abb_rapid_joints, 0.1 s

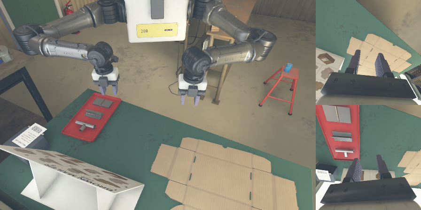R joints 84 57 -88 127 86 -88 78, 411 -231 1043, 1 2 -100, 14 99 2, 40. L joints 83 27 -80 96 86 -96 60, 533 87 1074, -1 -3 -100, 14 99 -3, 40. Torso joints 386. Base. Camera 1095 -76 1605, -71 5 -70, 8 100 -1
T_ROB_R: MoveAbsJ [83.9,56.8,-87.8,127.0,85.6,-88.3,78.0], vmax, fine, tool0;
T_ROB_R: g_MoveTo 40.5;
T_ROB_L: MoveAbsJ [83.5,27.5,-80.5,96.3,86.0,-95.8,60.2], vmax, fine, tool0;
T_ROB_L: g_MoveTo 40.3;
Set_torso [385.7];
Set_base [0.0,0.0,0.0];

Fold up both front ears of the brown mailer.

T_ROB_R: MoveAbsJ [83.9,48.6,-86.8,122.2,85.6,-88.7,83.9], vmax, fine, tool0;
T_ROB_R: g_MoveTo 38.0;
T_ROB_L: MoveAbsJ [83.1,31.7,-79.6,92.5,86.1,-95.4,49.5], vmax, fine, tool0;
